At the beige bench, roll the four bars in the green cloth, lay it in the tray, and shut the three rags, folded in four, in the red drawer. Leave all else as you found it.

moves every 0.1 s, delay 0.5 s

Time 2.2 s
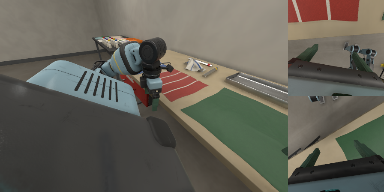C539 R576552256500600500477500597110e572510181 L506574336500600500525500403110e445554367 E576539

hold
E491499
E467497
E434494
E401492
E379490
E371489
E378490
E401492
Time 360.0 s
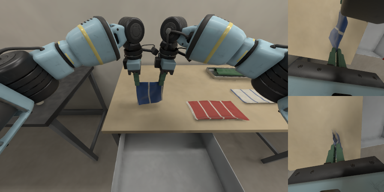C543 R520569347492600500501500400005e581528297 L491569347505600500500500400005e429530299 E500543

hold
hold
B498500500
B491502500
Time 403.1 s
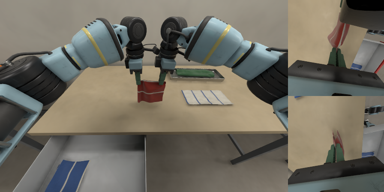C543 R520569348492600500501500400005e580530298 L492569348505600500501500400003e432533300 E500543

R498499499500501500500 B487515500
B484519500
R499499499500500500500 B481523499
B477526499
B474529500
B472532500
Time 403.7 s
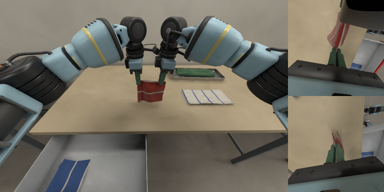C543 R520569348492600500500500400005e579530296 L492569348505600500501500400003e431533298 E500543

B471534499
B470536499
B469537499
B469536500
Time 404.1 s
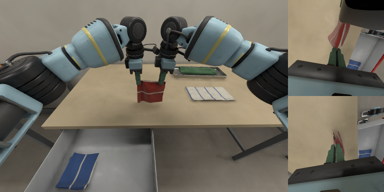C543 R520569348491600499500499400005e578530296 L492569348505600500501500400003e430533298 E500543

B469536500
B470535499
B471533499
B473531500
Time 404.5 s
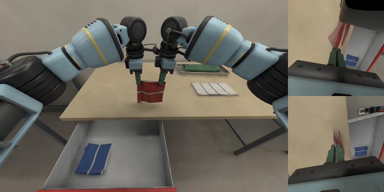C543 R520569348491600500500500400005e578530296 L492569348505600500501500400003e430533298 E500543

B475529500
B478526499
B481522499
B485518500
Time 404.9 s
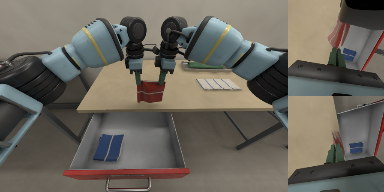C543 R520569348491600500500500400005e579530296 L492569348505600500501500400003e431533298 E500543

B488514500
B492509500
B496504500
hold
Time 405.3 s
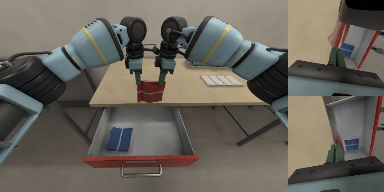C543 R520569348492600500500500400005e580530297 L492569348505600501501501400003e432533299 E500543

R501501501
hold
hold
hold
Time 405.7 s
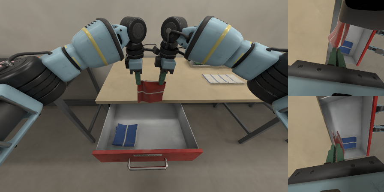C543 R520569348492600500500500400005e581530298 L492569348505600501501501400003e433533300 E500543

hold
hold
hold
hold
